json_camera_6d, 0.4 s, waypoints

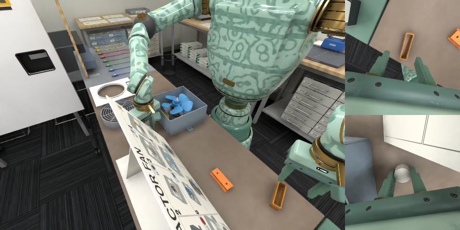R -97 58 640, 1 74 67, -67 51 -55, 33. L 316 177 401, 1 74 67, -79 -41 47, 56. Base. Camera 491, -1 -74 -67
{"right": {"position": [-0.097, 0.058, 0.640], "rotation": [0.745, 0.438, -0.502, -0.666, 0.506, -0.548], "gripper": 0.033}, "left": {"position": [0.316, 0.177, 0.401], "rotation": [-0.618, 0.533, -0.579, -0.786, -0.407, 0.465], "gripper": 0.056}, "base": [0.000, 0.000, 0.000]}

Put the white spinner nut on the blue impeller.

{"right": {"position": [-0.098, 0.044, 0.627], "rotation": [0.740, 0.442, -0.507, -0.673, 0.498, -0.547], "gripper": 0.000}, "left": {"position": [0.316, 0.176, 0.402], "rotation": [-0.618, 0.533, -0.579, -0.786, -0.406, 0.465], "gripper": 0.056}, "base": [0.000, 0.000, 0.001]}
